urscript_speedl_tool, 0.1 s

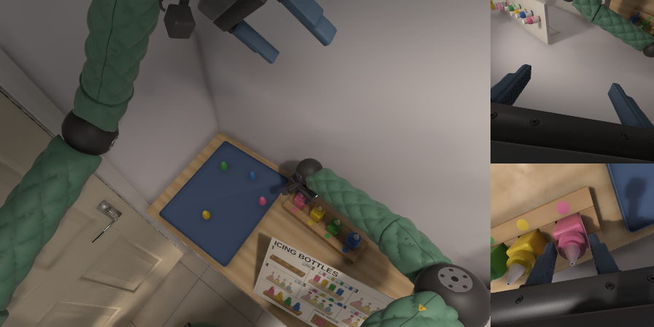R 157 1061 443, 0 100 0, -62 0 79, 46. L 47 257 323, 72 67 -18, -48 68 55, 110. Base. Camera 1169, -5 87 49, 100 6 0

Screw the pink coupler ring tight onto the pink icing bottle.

speedl(in_tool([0.000, 0.000, 0.000, 0.00, 0.01, -0.11]), a=5) # right
rq_move(201) # right
speedl(in_tool([0.000, 0.000, 0.000, 0.00, 0.00, 0.00]), a=5) # left
rq_move(0) # left
set_base([0.000, 0.000, 0.00])
